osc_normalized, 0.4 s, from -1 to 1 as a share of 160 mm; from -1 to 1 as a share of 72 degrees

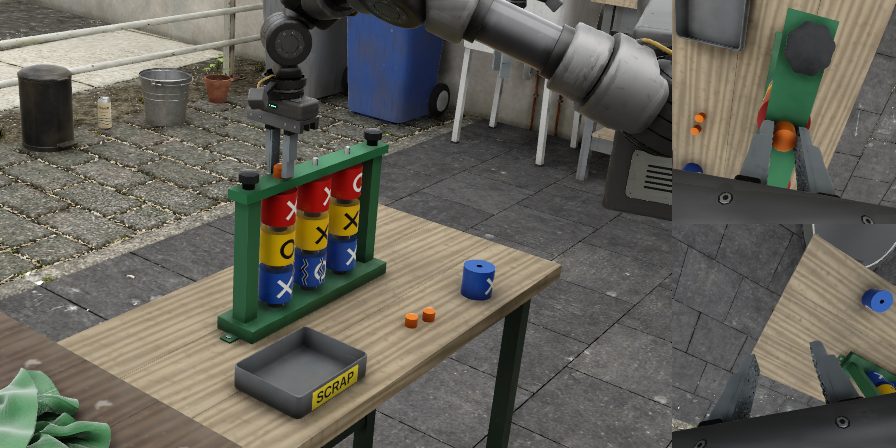R 394 -311 368, 0 0 -100, -42 91 0, 50. L 634 202 272, 0 0 -100, 96 -29 0, 21. Base. Camera 56 1536 783, 31 -87 -38, -93 -36 6

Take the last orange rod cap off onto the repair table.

[0.000, 0.000, 0.000, 0.000, 0.000, 0.000, 0.09, -0.053, -0.002, 0.150, 0.000, 0.000, 0.000, 0.84, 0.000, 0.000, 0.000]
